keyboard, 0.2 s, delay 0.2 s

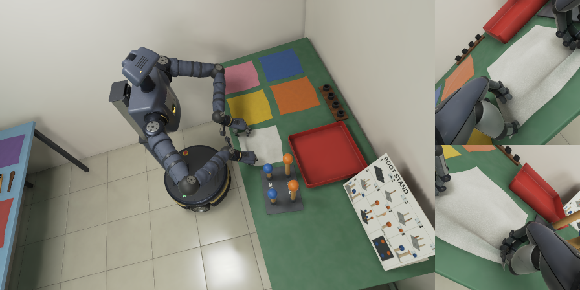R -124 1474 760, 0 100 0, 98 0 19, 0, tips 19 47 120, 24 58 125, 6 51 122, -10 43 56, -22 41 51. L -158 1473 950, 3 100 0, -100 3 -1, 42, tips 15 -18 124, 24 -75 125, 6 -76 125, -10 -40 66, -22 -39 59. Base. Camera 1489, -18 84 51, 98 21 0

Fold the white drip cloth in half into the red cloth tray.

L> f1 w1
